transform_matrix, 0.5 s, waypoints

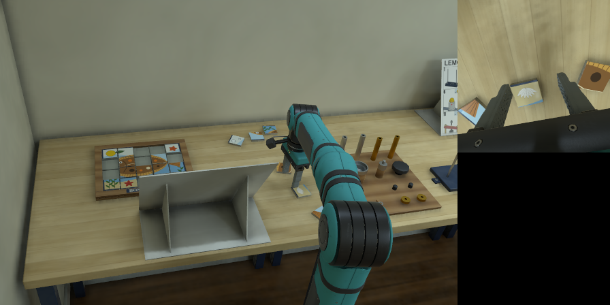R 573 -18 59, 0 1 -100, 96 27 1, 65. Base. Camera -539 313 1010, 79 -9 -61, -6 -100 7
matrix: -0.267 0.964 0.002 0.573 0.964 0.267 0.014 -0.018 0.013 0.005 -1.000 0.059; gripper: 0.065
base: 0.000 0.000 0.000

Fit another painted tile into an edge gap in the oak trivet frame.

matrix: -0.280 0.960 0.005 0.558 0.960 0.280 0.002 -0.055 0.000 0.005 -1.000 0.043
